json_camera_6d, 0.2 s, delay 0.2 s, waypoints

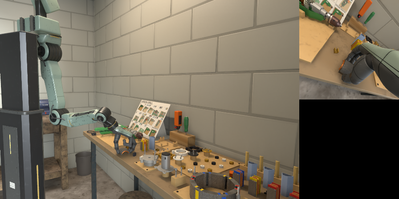R -152 307 1243, 1 100 9, 93 -4 38, 52, tips 19 19 148, 31 90 150, 8 90 149, -13 49 73. Base. Camera 431, 1 -100 -9
{"arm": {"position": [-0.152, 0.307, 1.243], "rotation": [-0.378, -0.081, 0.922, 0.926, -0.041, 0.376], "gripper": 0.052, "thumb": [0.019, 0.019, 0.148], "index": [0.031, 0.090, 0.150], "middle": [0.008, 0.090, 0.149], "ring": [-0.013, 0.049, 0.073]}, "base": [0.000, 0.000, 0.000]}

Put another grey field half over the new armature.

{"arm": {"position": [-0.153, 0.284, 1.264], "rotation": [-0.373, -0.084, 0.924, 0.928, -0.042, 0.371], "gripper": 0.037, "thumb": [0.021, 0.044, 0.144], "index": [0.030, 0.077, 0.148], "middle": [0.007, 0.078, 0.147], "ring": [-0.013, 0.050, 0.068]}, "base": [0.000, 0.000, -0.001]}
